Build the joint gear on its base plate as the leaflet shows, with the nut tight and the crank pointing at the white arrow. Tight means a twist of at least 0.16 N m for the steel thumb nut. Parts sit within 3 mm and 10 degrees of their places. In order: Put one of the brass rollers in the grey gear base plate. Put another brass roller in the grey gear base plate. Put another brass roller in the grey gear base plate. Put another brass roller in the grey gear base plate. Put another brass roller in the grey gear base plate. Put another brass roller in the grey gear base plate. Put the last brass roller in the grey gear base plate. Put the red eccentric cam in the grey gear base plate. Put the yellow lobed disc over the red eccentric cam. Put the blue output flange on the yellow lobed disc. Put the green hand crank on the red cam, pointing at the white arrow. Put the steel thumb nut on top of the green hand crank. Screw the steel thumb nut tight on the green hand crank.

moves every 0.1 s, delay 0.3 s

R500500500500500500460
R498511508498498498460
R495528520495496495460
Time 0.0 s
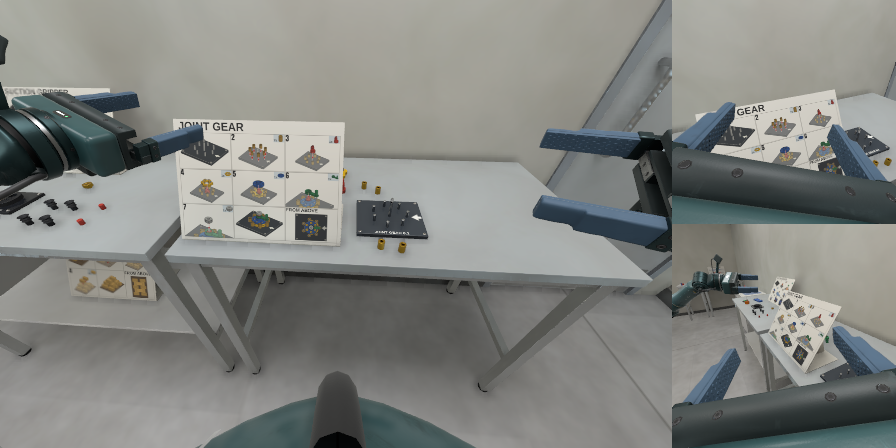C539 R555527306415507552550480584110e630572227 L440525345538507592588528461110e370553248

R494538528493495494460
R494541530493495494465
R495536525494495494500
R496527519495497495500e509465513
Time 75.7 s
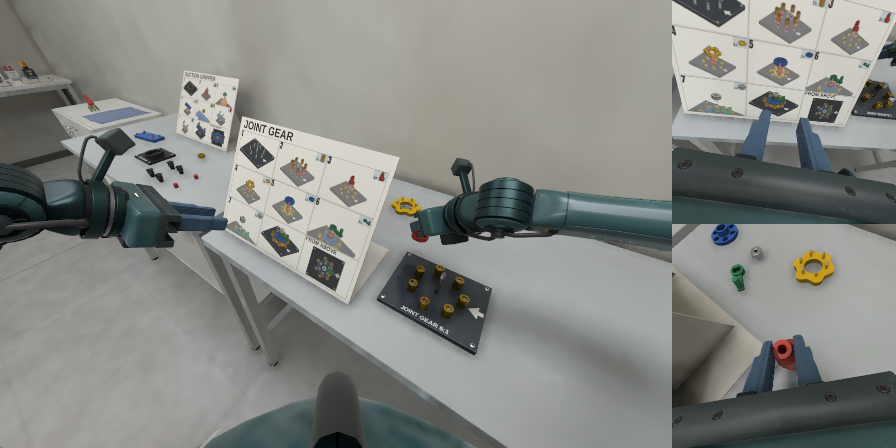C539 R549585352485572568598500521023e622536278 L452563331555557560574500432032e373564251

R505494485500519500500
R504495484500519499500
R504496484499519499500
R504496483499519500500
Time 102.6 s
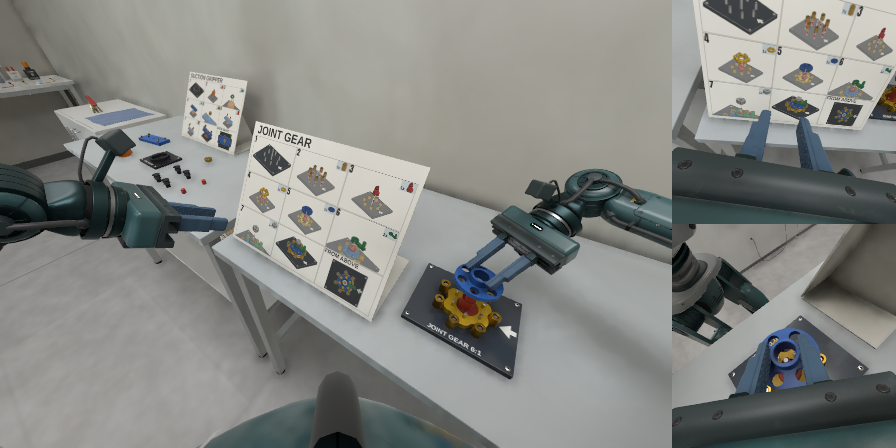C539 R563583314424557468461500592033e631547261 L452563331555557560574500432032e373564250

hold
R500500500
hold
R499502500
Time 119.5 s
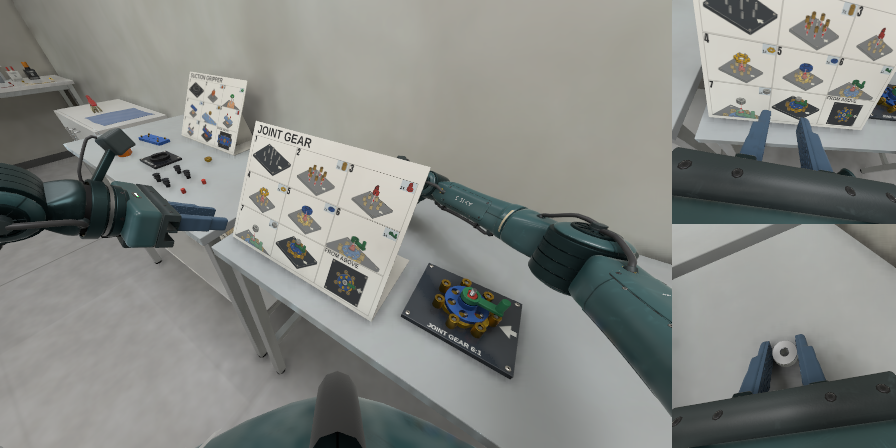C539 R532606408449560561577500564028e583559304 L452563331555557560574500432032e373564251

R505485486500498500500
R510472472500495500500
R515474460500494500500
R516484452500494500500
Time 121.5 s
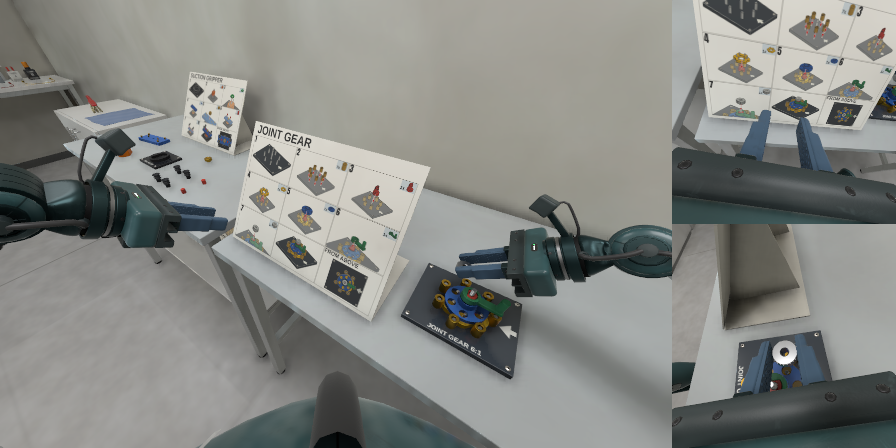C539 R561585322432560542552500585027e637541238 L452563331556557560574500432032e373564251

hold
hold
hold
R500502500
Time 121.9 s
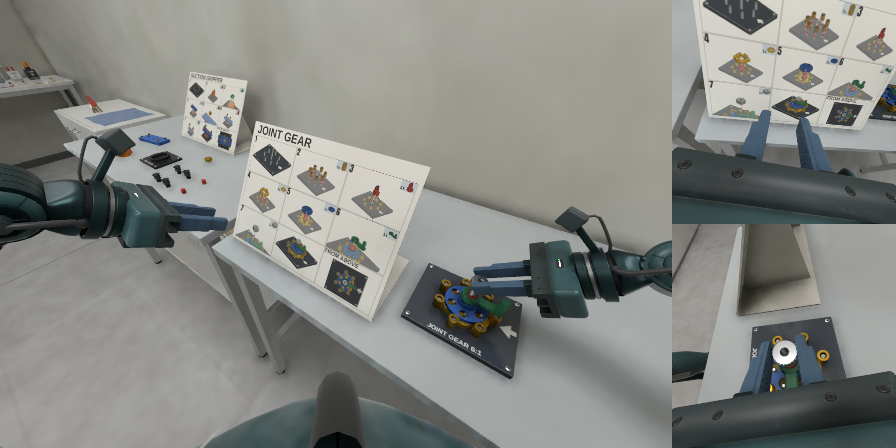C539 R563585315431560540550500586027e637538229 L452563331555557560574500432032e373564251

R499504501
R499506501
R500506500
R500505500
R500505500
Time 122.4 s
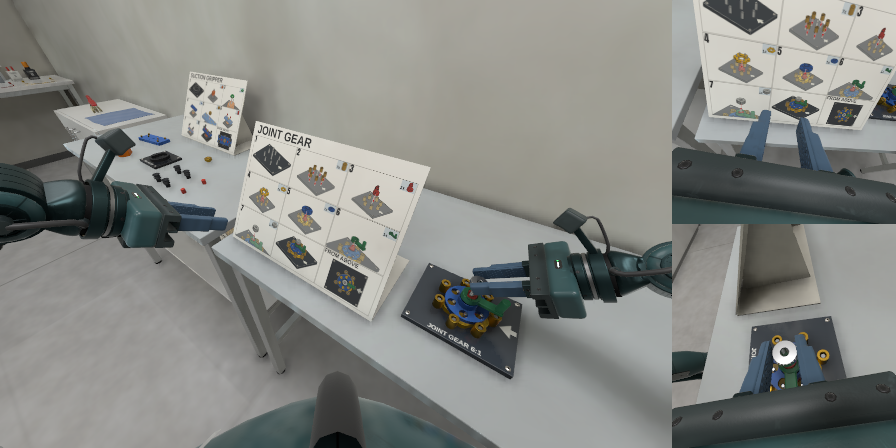C539 R563586315431560540550500586027e637538229 L452563331555557560574500432032e373564251

R500506500
R500506500
R500505500
R500505500
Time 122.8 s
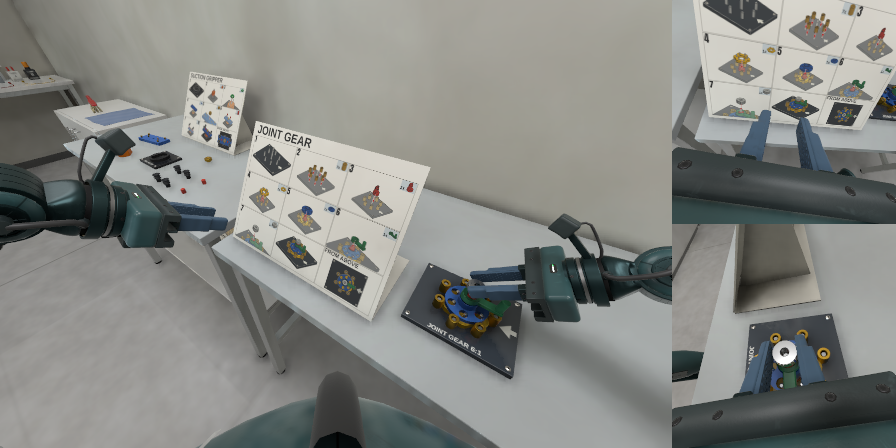C539 R563589316431560540550500586027e637538230 L452563331555557560574500432032e373564251

R500500501
hold
hold
hold
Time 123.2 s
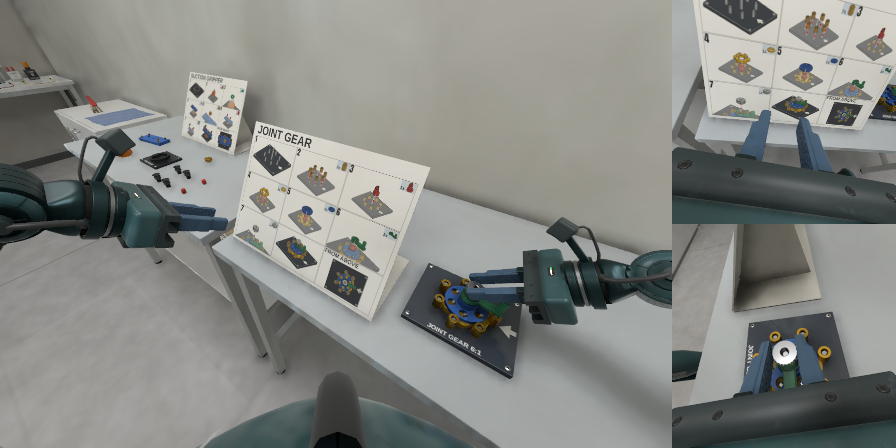C539 R563590316431560541550500586027e637538230 L452563331555557561574500432032e373564251

hold
hold
R500500501500500500514
R500500501500500500512
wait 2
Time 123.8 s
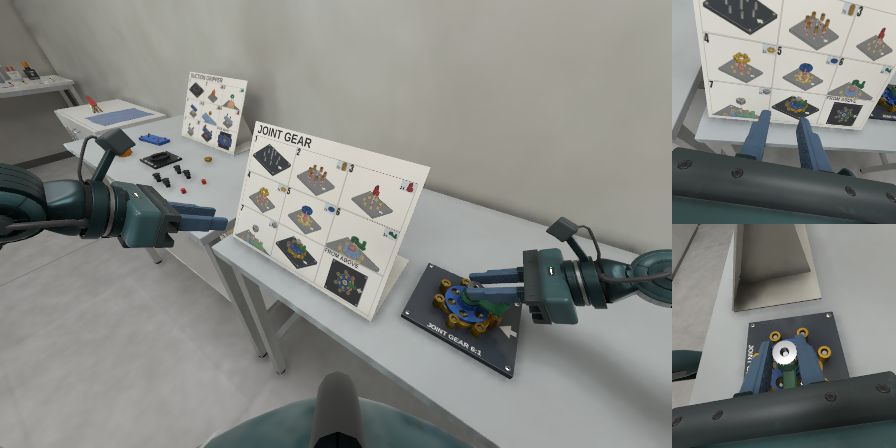C539 R563590315431560540550500586027e637538230 L452563331555557560574500432032e373564251

R499500499497499495500
R499500499492499487500
R500500500489500481500
R501501501488501479500
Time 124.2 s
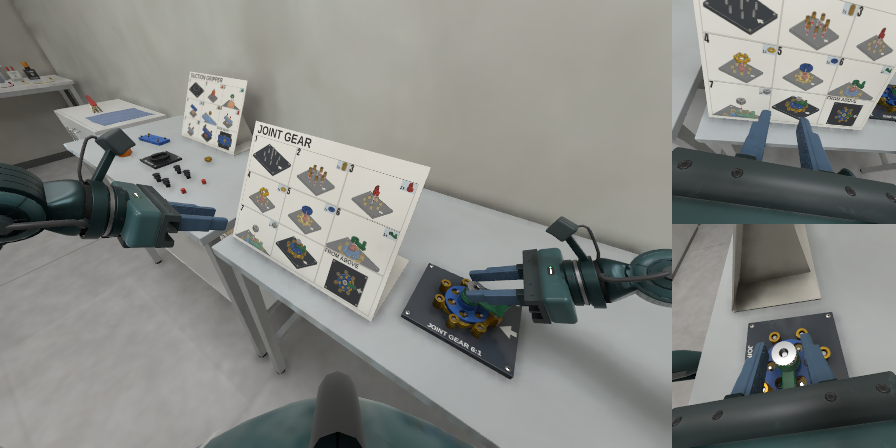C539 R563590316431560540550500586039e637539230 L452563331555557560574500432032e373564251

R502501501488501479500
R502501500488500479500
R502501499488500479500
R502502499488500479500
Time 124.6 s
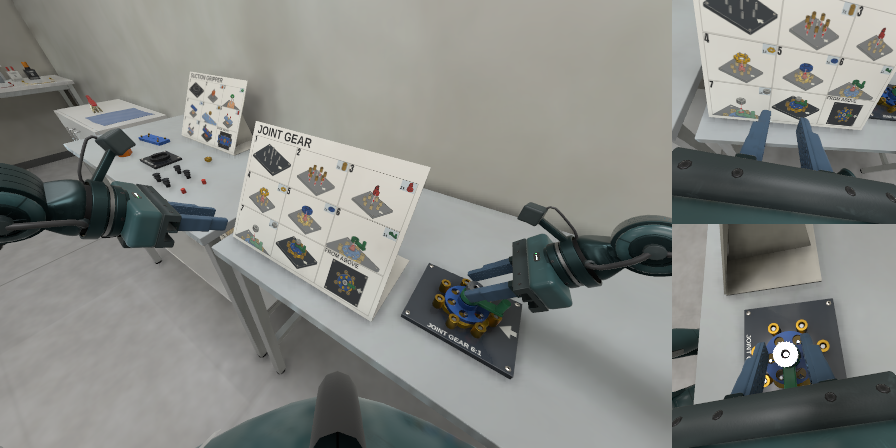C539 R563590315445578531549500587039e637541240 L452563331555557560574500432032e373564251

R503503499488500479500
R503503498488500479500
R502502499492488483500e482497534
R501501499497467491500
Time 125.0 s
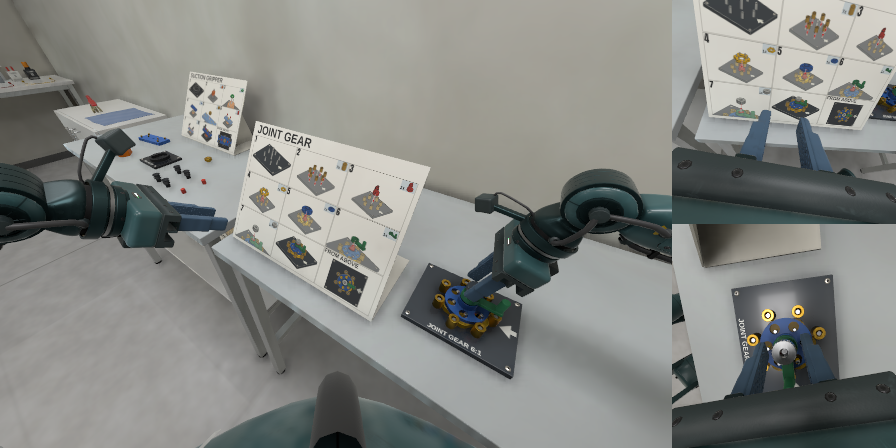C539 R564590315477597513550500587039e632544259 L452563331555557561574500432032e373564251

R501500499499452498500
R501500499499448500500
R500500500500448500500
R499501500500448501500
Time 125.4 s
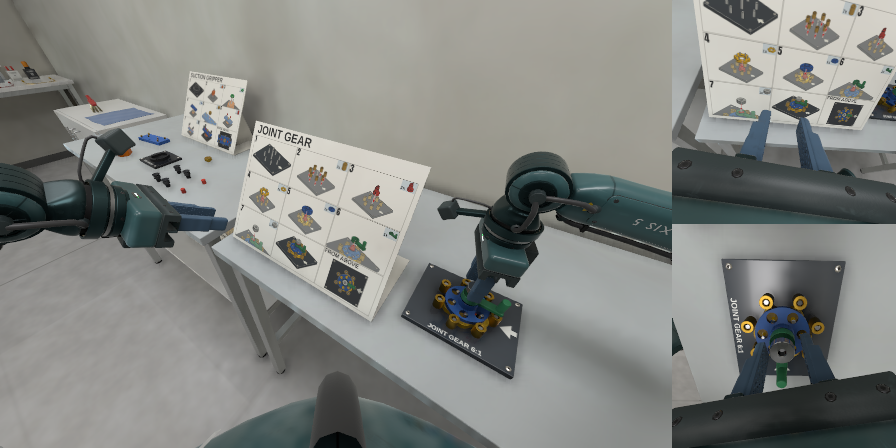C540 R565591315500600500529500596039e626543272 L452563331555557560574500432032e373564250

R500501500499448501500e500497500
R500500500500448500500
R500499500500448500500
R500500500500448500500
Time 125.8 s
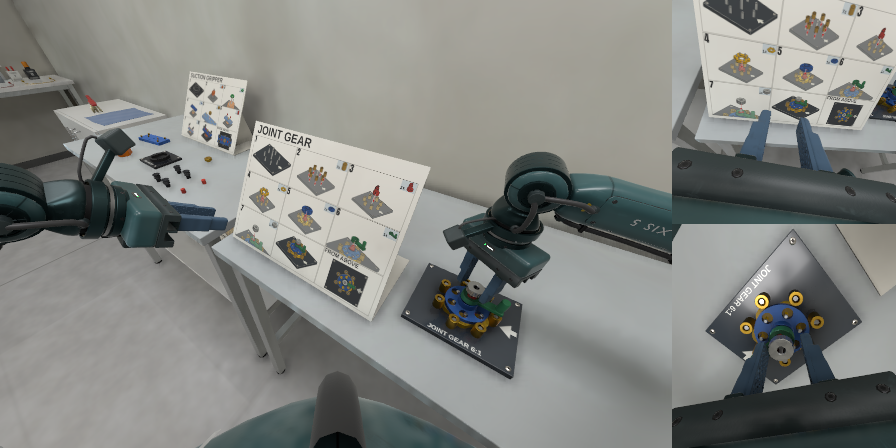C539 R565591315500600500451500587039e626544272 L452563331555557560574500432032e373564251

R500500500500447500500
R500500500500447500500
R500500500499460500500
R500500500499481500500
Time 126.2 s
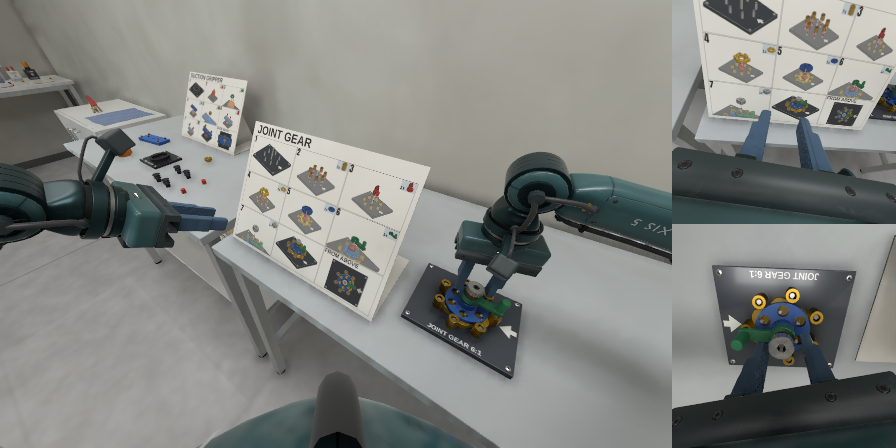C539 R565591315500600500403500526039e626543272 L452563331555557560574500432032e373564251

hold
hold
R500500500501501500461
R501501499
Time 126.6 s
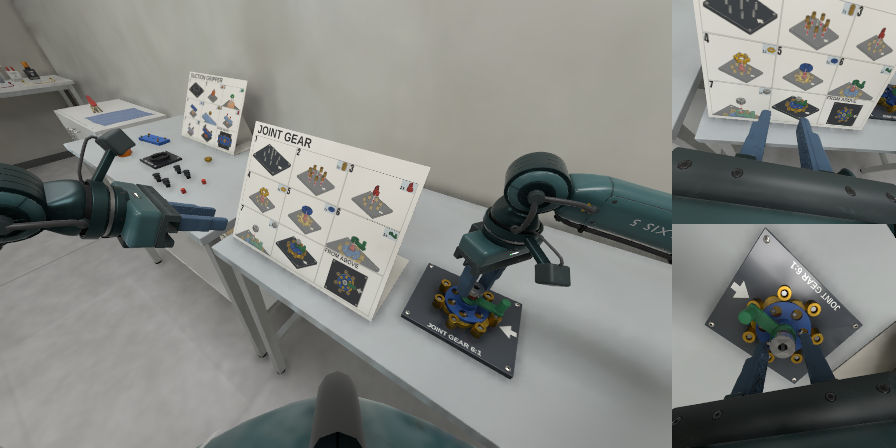C539 R565591315500600500405500469039e626544272 L452563331555557560574500432032e373564251

R502501498500503500500
R501501498500520500500
R501501498499538500500
R500502498499545500500
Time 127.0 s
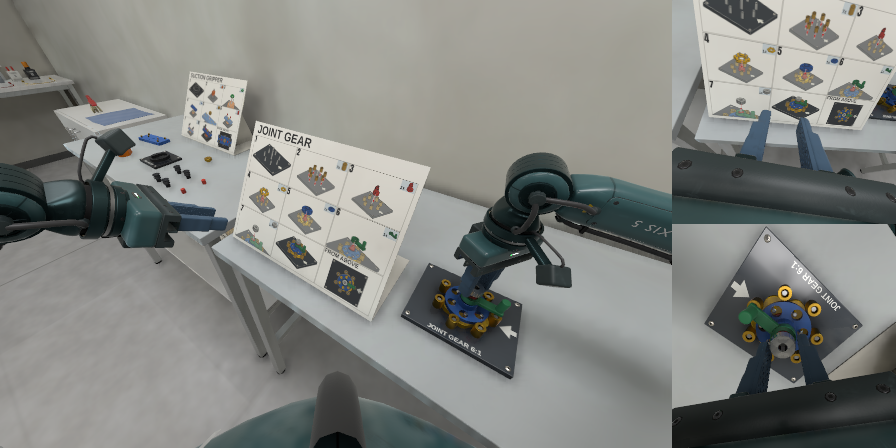C539 R565591315500600501405500469028e626544272 L452563331555557560574500432032e373564251

R500502498500547500500
R499502498500547500500
R499502498499547500500
R499502498500547500500
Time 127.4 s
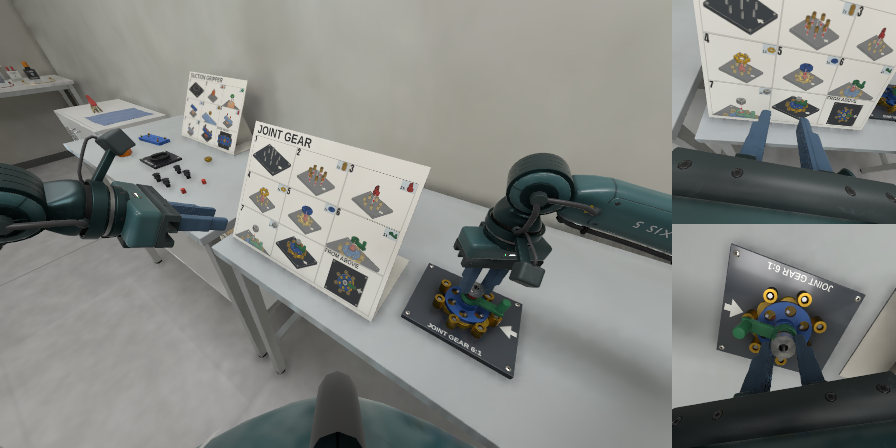C539 R565591315500600500401500516026e626544272 L452563331555557560574500432032e373564251

R498502498500547500500
R498501498499547500500
R498501499500547501500
R497501499500547501500
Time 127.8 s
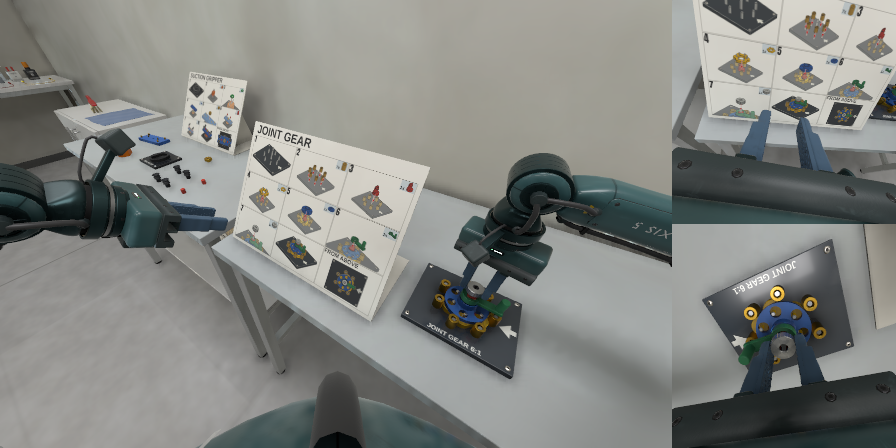C539 R566591314501600500436500577026e626545272 L452563331555557560574500432032e373564251

R497501500500547500500
R497501500500547501500
R497501501500547501500
R497501501501547500500
